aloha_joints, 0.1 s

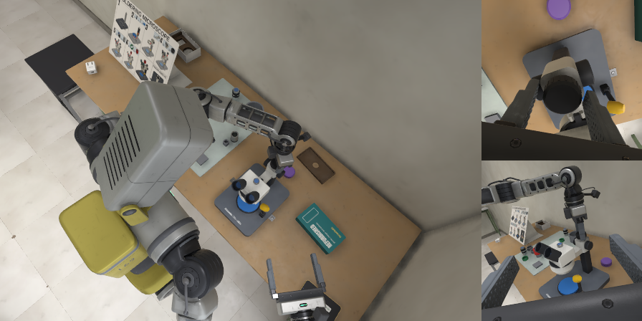R joints 122 140 -113 122 -29 73 -77, 253 -348 360, 55 83 -7, 83 -56 -1, 110. L joints 84 -7 -86 56 -98 91 34, 489 -82 213, 0 1 -100, -48 -87 -1, 54. Torso joints 455. Base. Camera 45 -296 1170, 33 28 -90, 75 -65 7
[1.469, -0.127, -1.500, 0.980, -1.703, 1.590, 0.596, 0.49, 2.126, 2.451, -1.980, 2.128, -0.506, 1.273, -1.343, 1.00, 0.455, 0.000, 0.000, 0.000]

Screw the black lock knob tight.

[1.462, -0.120, -1.488, 0.993, -1.716, 1.590, 1.072, 0.49, 2.126, 2.451, -1.980, 2.128, -0.506, 1.273, -1.343, 1.00, 0.455, 0.000, 0.000, 0.000]
